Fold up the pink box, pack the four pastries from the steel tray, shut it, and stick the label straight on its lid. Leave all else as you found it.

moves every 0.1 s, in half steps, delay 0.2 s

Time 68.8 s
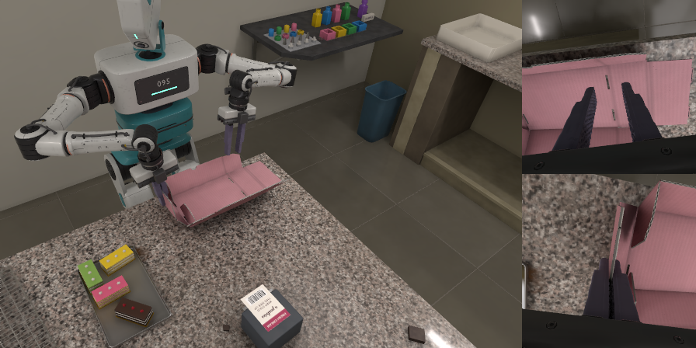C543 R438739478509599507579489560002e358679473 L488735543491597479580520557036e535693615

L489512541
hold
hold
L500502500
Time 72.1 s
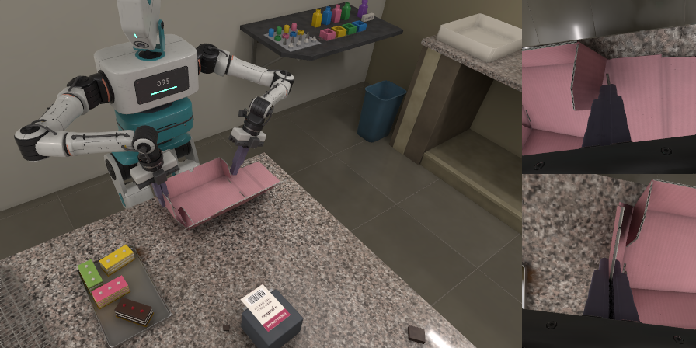C543 R438740478509599507579489560002e358680473 L495752532468591473573542554000e534705624

L600510479479500519500e498506518
L593508468482500516500
L584506446487500510500
L570506426491500507500
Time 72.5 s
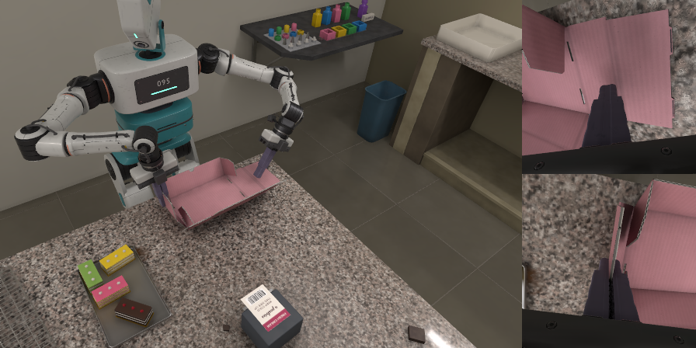C543 R438740478509599507579489560002e358680473 L514754530457582462568557547000e533706629

L558504413494500503500
L522506412
L468506419502500498500
L443506456503500496500
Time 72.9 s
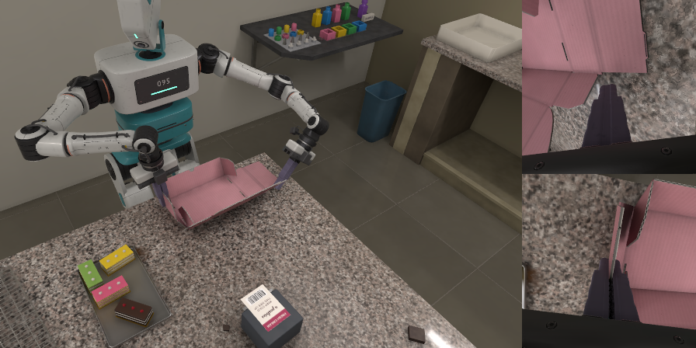C543 R438740478508599507579489560002e358680473 L531755513450575456563566541000e531709607

L452502514499498494500e510506546
L459496551497498494500e517502583
L453488554497500494500
L442480539495500493500
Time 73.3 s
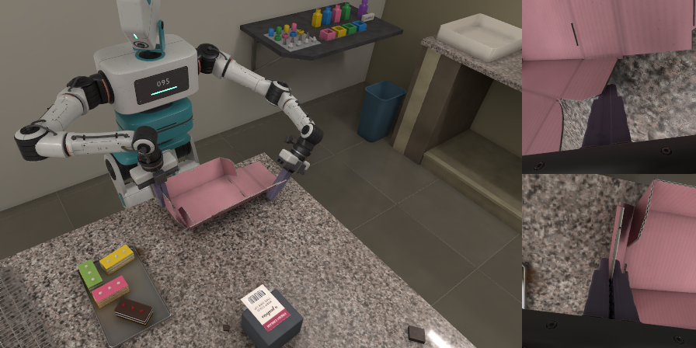C543 R438740478509599507579489560002e358680473 L522756508453576456564564542000e532710612

L435478522491500491500
L433482501488500486500
L436488484486500480500
L442498464485500476500
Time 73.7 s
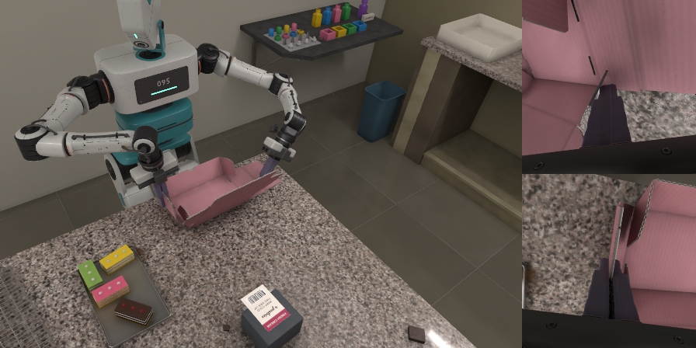C543 R438740478508599508579489561002e358680473 L509752516459577451569561539000e533709623

L454506448485498474500
L469512442487496474500
L487518444487496476500
L499516460490496483500
